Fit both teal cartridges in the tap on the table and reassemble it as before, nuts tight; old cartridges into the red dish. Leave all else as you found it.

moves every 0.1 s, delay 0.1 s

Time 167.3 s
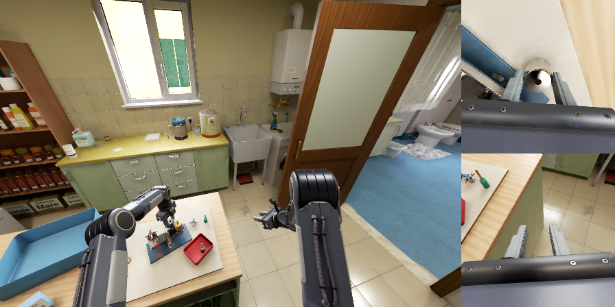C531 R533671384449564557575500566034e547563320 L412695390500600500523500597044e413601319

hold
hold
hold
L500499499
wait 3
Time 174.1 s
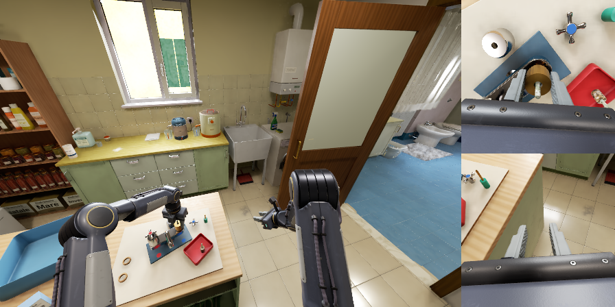C531 R532671384449564557575500566034e546563320 L429685378500600500599500487036e408588312

L500499499500448500500
L500499499500446500500
L501499499500446500500
L501499499500445500500
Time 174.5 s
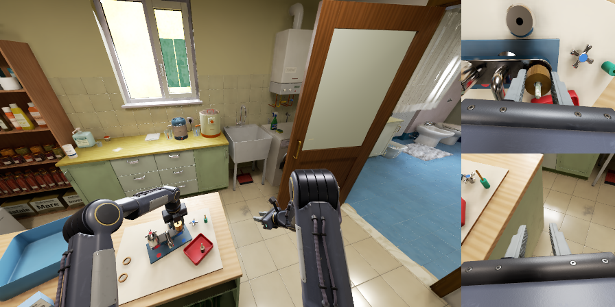C531 R532671384449564557575500566034e546563320 L429685378500600500581500559036e412586313

L501499499500445500500
L501499499501446500500
L501499500501445500500
L501499500501445500500
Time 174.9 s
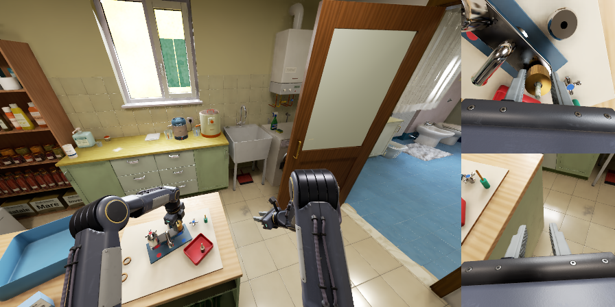C531 R532671384449564557575500566034e546563320 L429685378500600500513500599036e417583314

L502499500501446500500
L502499501501445500500
L501499501501444500500
L501499501501445500500
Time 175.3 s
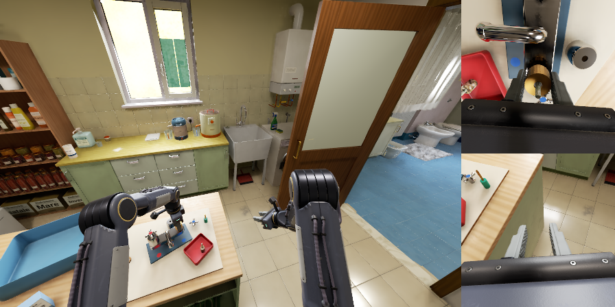C531 R532671384449564557575500566034e546563320 L429685378500600500437500577036e423580315

L501499501501445500500
L501499501500446500500
L501499502500445501500
L500499502501446501500
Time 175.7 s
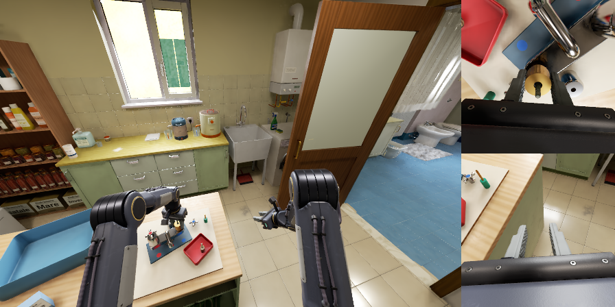C531 R532671384449564557575500566034e546563320 L429685378500600499400500507036e429579316

L500499502501445501500
L500499502501445501500
L500499502501445501500
L499499501500445501500
